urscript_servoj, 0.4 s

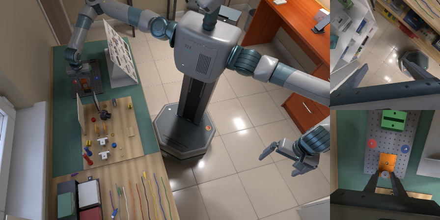R joints 43 94 -66 106 -94 67 149, 389 -627 842, 0 0 -100, -71 70 0, 42. L joints 146 84 -130 114 101 -102 29, 433 532 1089, 0 0 -100, 0 -100 0, 128. Torso joints 712. Base. Camera 930 214 1928, -49 -23 -84, -48 87 5
servoj([0.7440, 1.6398, -1.1500, 1.8572, -1.6393, 1.1709, 2.5949]) # right
rq_move(172) # right
servoj([2.5450, 1.4614, -2.2769, 1.9813, 1.7637, -1.7755, 0.5043]) # left
rq_move(0) # left
set_torso([0.712])
set_base([0.000, 0.000, 0.0000])

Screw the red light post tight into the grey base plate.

servoj([0.8873, 1.6566, -1.1244, 1.9173, -1.6012, 1.3332, 2.5798]) # right
servoj([2.5464, 1.4605, -2.2759, 1.9799, 1.7655, -1.7776, 0.5041]) # left
set_torso([0.711])
set_base([0.000, 0.000, 0.0003])
